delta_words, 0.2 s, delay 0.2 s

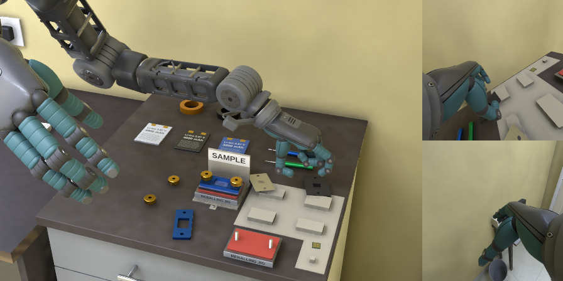R -112 304 485, 68 72 10, 25 -10 -96, 96, tips 15 -12 123, 21 106 124, 4 106 125, -13 107 122. L 187 688 963, 24 96 -13, -89 27 36, 32, tips 15 -15 108, 15 -80 109, 6 -43 74, -10 -40 66. Base. Camera 1547, 0 53 85, 100 1 0

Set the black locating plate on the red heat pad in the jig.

R right 1 L right 28 down 15 away 33 tipnear 9 ccw 16 tipleft 21 open 1t500501500i499500500m500500500r500500500 B500500500
